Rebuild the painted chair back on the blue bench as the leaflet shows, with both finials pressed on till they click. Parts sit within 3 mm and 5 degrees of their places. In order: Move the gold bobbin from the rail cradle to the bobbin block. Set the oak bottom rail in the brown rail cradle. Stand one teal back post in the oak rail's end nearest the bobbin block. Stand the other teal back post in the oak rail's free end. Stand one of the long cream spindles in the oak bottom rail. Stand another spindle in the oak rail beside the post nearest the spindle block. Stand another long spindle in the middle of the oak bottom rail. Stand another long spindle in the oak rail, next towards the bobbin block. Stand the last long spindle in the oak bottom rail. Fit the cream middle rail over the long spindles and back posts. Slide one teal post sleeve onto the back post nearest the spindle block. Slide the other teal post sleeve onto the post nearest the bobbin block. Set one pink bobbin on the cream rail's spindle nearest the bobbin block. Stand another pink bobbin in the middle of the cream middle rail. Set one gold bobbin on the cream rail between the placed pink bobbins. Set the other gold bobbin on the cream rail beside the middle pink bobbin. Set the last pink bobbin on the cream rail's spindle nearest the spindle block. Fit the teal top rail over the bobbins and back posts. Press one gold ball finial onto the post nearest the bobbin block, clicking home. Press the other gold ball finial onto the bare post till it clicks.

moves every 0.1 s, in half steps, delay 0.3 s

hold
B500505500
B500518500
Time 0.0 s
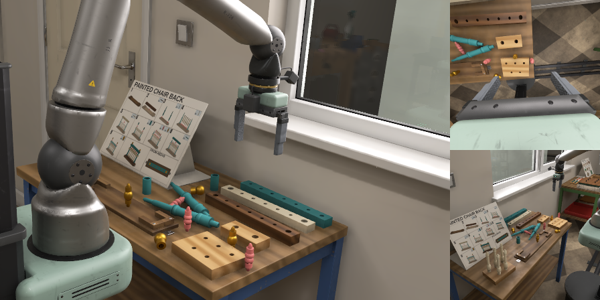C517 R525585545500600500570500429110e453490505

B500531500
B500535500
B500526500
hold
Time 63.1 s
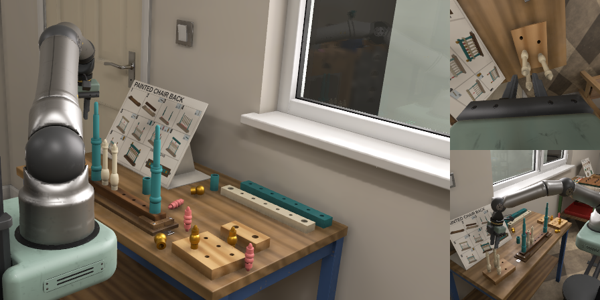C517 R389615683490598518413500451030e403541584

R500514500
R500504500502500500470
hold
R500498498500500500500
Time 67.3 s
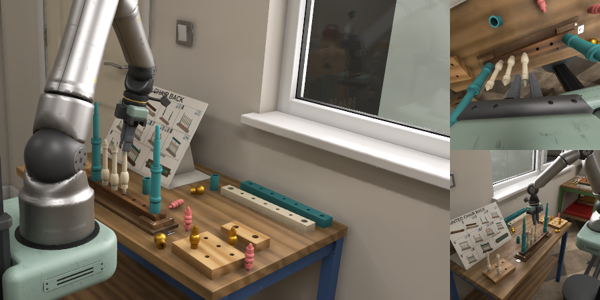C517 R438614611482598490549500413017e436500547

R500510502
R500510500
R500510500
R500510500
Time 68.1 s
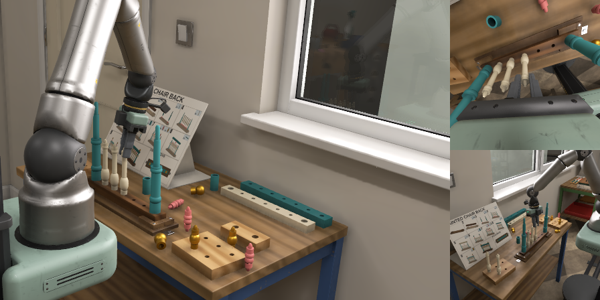C517 R438619611482598490549500413017e437502550

R500502500500500502510
hold
R500500500500500500500
hold
R500496502
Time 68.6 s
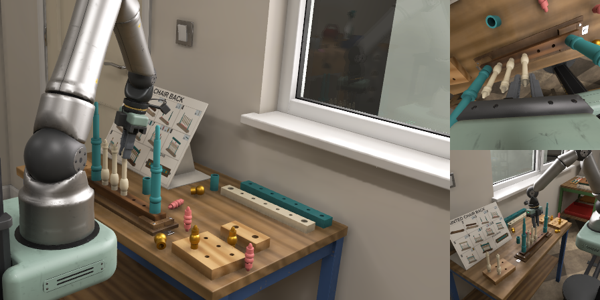C517 R438620611481598490549500413028e438502550

R502488502
R504476502
R508462502
R508454512500498500503
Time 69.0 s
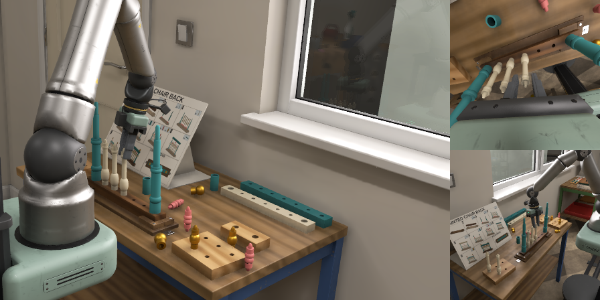C517 R438619611481598490549500413027e438502550

R501454532500494498500
R490460556502484498500
R477464579506468496500
R464470593510456492500
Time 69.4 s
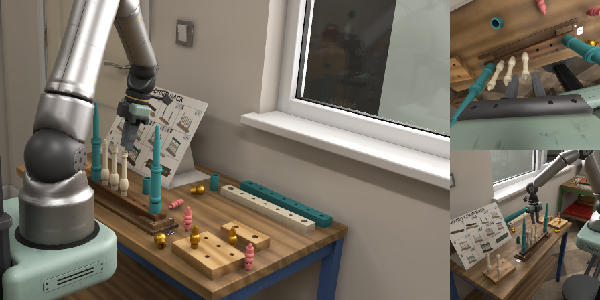C517 R440612612482598490550501413027e437500547

R450480594512448492500
R440490592514444493500
R432500587516444493500
R423506583518444495500
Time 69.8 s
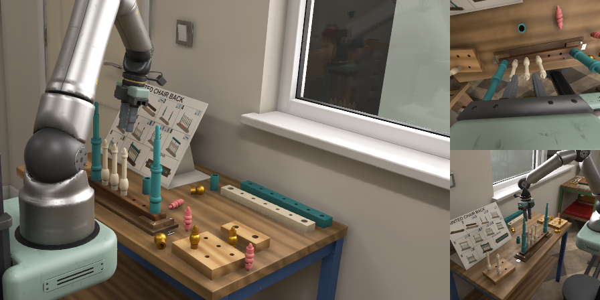C517 R435603628487599491568502426030e435504554

R419510577518444495500
R415512573518444495500
R411512569518442497500
R407512564518442497500
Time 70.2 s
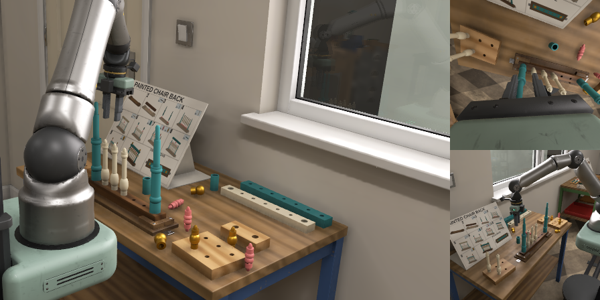C517 R421603648495600498592504462030e430512565

R405514562518442497500
R404514560516442499500
R404516558514446501500
R412516551510456502500
